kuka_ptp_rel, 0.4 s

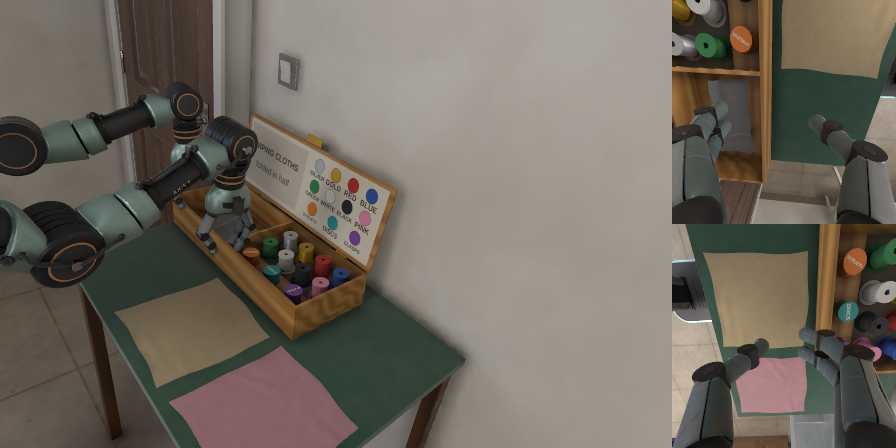R joints 46 -14 67 -5 -113 8, 616 -106 214, 0 9 -100, 100 -1 0, 32, tips 0 -26 145, 12 24 146, -12 24 147. L joints 52 -13 56 -5 -104 8, 657 98 214, 7 -7 -100, -100 1 -7, 89, tips 0 37 145, 12 -69 146, -12 -69 147. Torso joints 776. Base. Camera 222 -785 736, 63 60 -50, 74 -67 13

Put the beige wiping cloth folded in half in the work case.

R: PTP_REL {A1 0.14, A2 -0.09, A3 -0.33, A4 -0.09, A5 0.14, A6 0.07}
R: GRIP(32.6)
L: PTP_REL {A1 0.08, A2 0.15, A3 -0.20, A4 0.18, A5 0.10, A6 -0.04}
L: GRIP(88.7)
SET_base({forward -42.7, left -62.8, turn_left 0.02})
